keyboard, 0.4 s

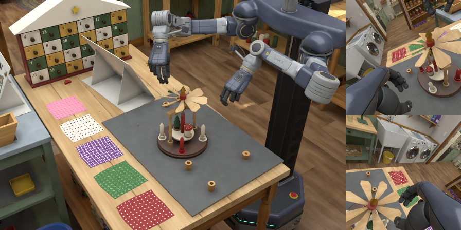R -27 834 1377, 17 98 -5, -27 0 -96, 30, tips 15 24 125, 24 70 126, 7 69 126, -10 40 66, -21 39 59. L 227 914 1336, -12 99 12, 68 0 73, 26, tips 15 -26 125, 24 -67 125, 7 -67 125, -10 -40 66, -22 -39 60. Base. Camera 1166, 0 60 80, 100 0 0

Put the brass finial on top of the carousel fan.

esc
